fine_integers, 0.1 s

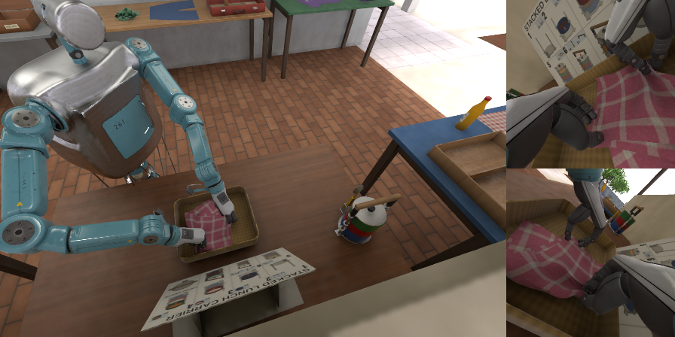R 536 -269 827, 0 -1 -100, 88 48 0, 0, tips 16 34 124, 22 48 125, 2 46 125. L 586 -131 821, 0 -2 -100, -89 45 -1, 26, tips 15 -26 124, 21 -66 125, 4 -67 125. Base. Camera 824 -481 1664, -21 58 -79, 94 35 1
53575,-26874,82733,16047,26973,-88,0,1561,3429,12435,2171,4815,12498,246,4609,12531,58579,-13103,82063,16470,-26645,274,2557,1465,-2616,12433,2125,-6645,12501,417,-6702,12547,0,0,0

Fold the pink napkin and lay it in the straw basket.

53599,-26897,82672,16046,26975,-83,0,1836,6118,11323,1821,3026,11598,459,3851,12012,58527,-13002,81475,16502,-26635,246,2502,1495,-2631,12510,2125,-6701,12547,421,-6675,12544,0,2,-1
